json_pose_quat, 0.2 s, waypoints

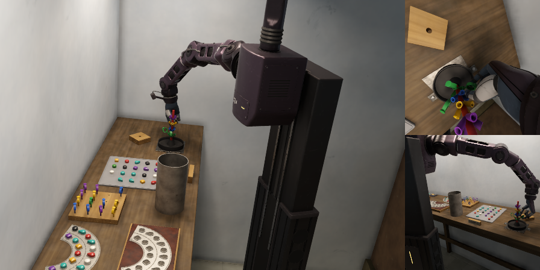R 155 -600 931, -9 68 -73, -19 -73 -66, 4, tips 13 28 104, 13 53 105, 6 36 62, -9 34 55, -19 34 49. Base. Camera 683 1199 1740, -32 -86 -41, -95 31 10
{"arm": {"position": [0.155, -0.600, 0.931], "rotation": [0.359, -0.927, 0.071, 0.076], "gripper": 0.004, "thumb": [0.013, 0.028, 0.104], "index": [0.013, 0.053, 0.105], "middle": [0.006, 0.036, 0.062], "ring": [-0.009, 0.034, 0.055], "little": [-0.019, 0.034, 0.049]}, "base": [0.000, 0.000, 0.000]}

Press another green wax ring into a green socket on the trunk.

{"arm": {"position": [0.157, -0.613, 0.947], "rotation": [0.357, -0.928, 0.072, 0.077], "gripper": 0.007, "thumb": [0.013, 0.025, 0.105], "index": [0.012, 0.053, 0.105]}}
